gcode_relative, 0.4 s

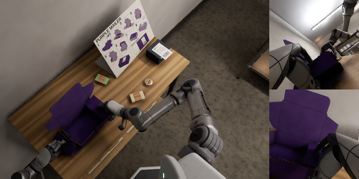R 572 -112 71, 36 33 -87, 93 -8 36, 53, tips 11 3 134, 16 97 136, 7 47 80, -11 43 71. L 609 156 46, 2 -84 -54, -1 54 -84, 30, tips 14 -19 123, 16 -82 123, 7 -47 80, -11 -44 71. Base. Camera 170 115 1303, 27 -33 -90, -74 -67 2

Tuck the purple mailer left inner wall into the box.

T1 G91 G1 X0.0 Y0.0 Z0.0 A0.0 B0.0 C0.0 S37.7
T1 M100 (index) 0.2 1.0 0.0
T2 G91 G1 X0.2 Y-17.3 Z18.3 A0.7 B0.2 C0.0 S31.2
T2 M100 (thumb) 0.4 0.5 -0.2
